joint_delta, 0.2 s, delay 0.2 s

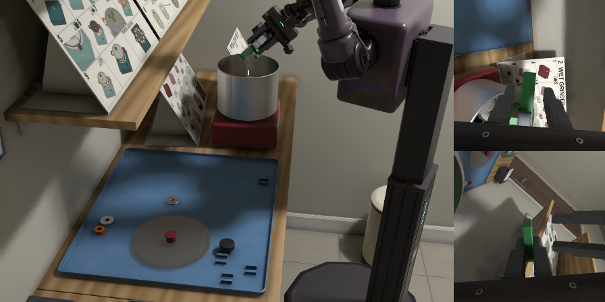R joints 85 52 -95 115 -3 30 123, 431 71 372, -8 99 -9, -72 1 70, 9. L joints 161 13 -109 137 -79 19 125, 395 114 403, 65 32 -69, 69 12 71, 37. Torso joints 824. Base. Camera -370 1515 1008, 45 -72 -52, -85 -53 1

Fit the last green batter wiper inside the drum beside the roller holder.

R558504479504455499420491 L500499500501500499501500 B500500500
